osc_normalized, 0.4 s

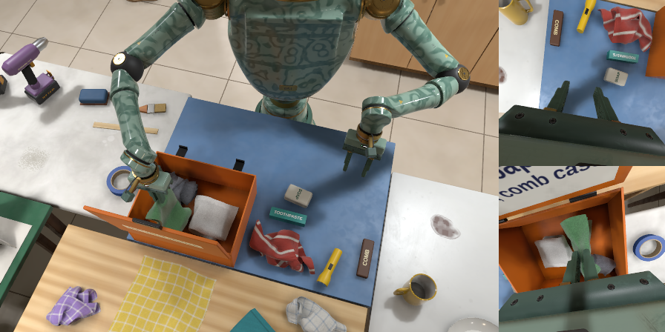R 548 -378 183, 12 7 -99, -23 -97 -10, 8. L 437 203 199, 36 -12 -93, -31 -95 0, 46. Base. Camera 1069 -60 1368, -47 -4 -88, -5 100 -2

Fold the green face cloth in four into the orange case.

[-0.025, -0.103, -0.117, -0.005, 0.005, -0.002, 0.90, 0.000, 0.000, 0.000, 0.000, 0.000, 0.000, 0.17, 0.000, 0.000, 0.000]
